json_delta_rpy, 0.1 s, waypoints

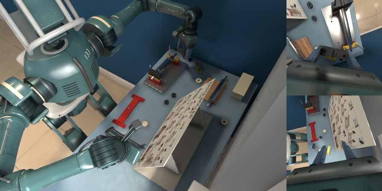R 458 -90 278, -7 57 -82, 100 5 -5, 50. L 319 482 171, -9 -13 -99, -83 56 0, 75. Base. Camera 698 -301 950, -40 45 -80, 81 59 -7

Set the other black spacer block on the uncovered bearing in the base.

{"right": {"position": {"x": 0.0, "y": 0.0, "z": 0.1}, "rotation": {"roll": 0.1, "pitch": 0.4, "yaw": -0.3}}, "left": {"position": {"x": -15.1, "y": 11.6, "z": 13.3}, "rotation": {"roll": -0.7, "pitch": 0.4, "yaw": 8.4}, "grip": 0.59}, "base": {"forward": -0.4, "left": 0.5, "turn_left": 0.0}}
